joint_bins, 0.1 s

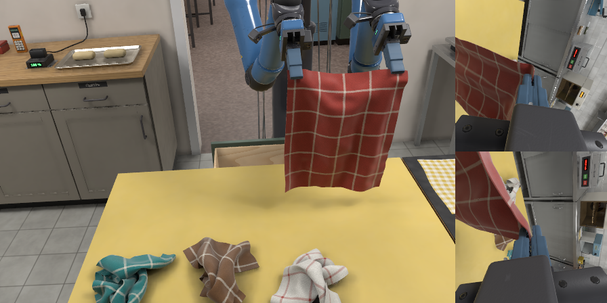R joints -20 27 127 -16 -100 -81, 612 -85 1177, 82 1 -58, 58 -1 82, 6. L joints -12 25 129 -10 -100 95, 613 140 1176, 82 0 -58, 58 -1 82, 2. Torso joints 681. Base. Camera 1492 -210 1547, -84 -4 -54, -1 100 -7

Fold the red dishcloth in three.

127 127 128 127 130 127 18 128 128 128 128 128 128 0 128 128 128 128
